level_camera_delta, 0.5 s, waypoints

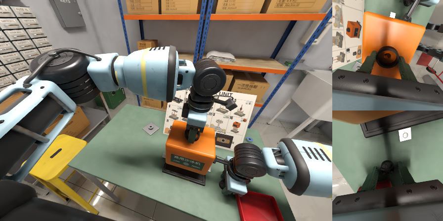R 240 524 155, 0 100 0, 29 0 96, 48. L 94 315 253, -1 100 0, -30 0 -95, 54. Base. Head 12 40. Camera 1344, 0 64 77, 100 0 0

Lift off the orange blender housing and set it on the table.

R500501500500500500500 L489377502500500500490 B500500500
